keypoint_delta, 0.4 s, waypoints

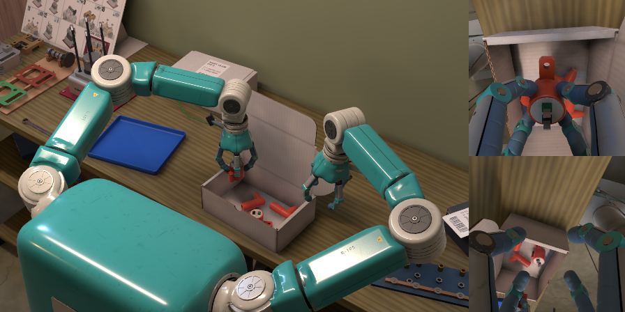R 188 1097 1167, -13 99 11, -90 -7 -42, 60, tips 0 -37 123, 37 0 123, 0 37 123, -36 0 123. L -10 1161 1333, 1 100 -1, -2 1 100, 29, tips 0 22 123, 22 0 123, 0 -20 123, -21 0 123. Base. Camera 1296, -1 64 76, 100 1 0

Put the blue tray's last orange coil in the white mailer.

R500500500504500502496500498t500500500i500500500m500500500r500500500 L514564515502500485502500515t500481490i472498484m498527484r524498487 B500500500
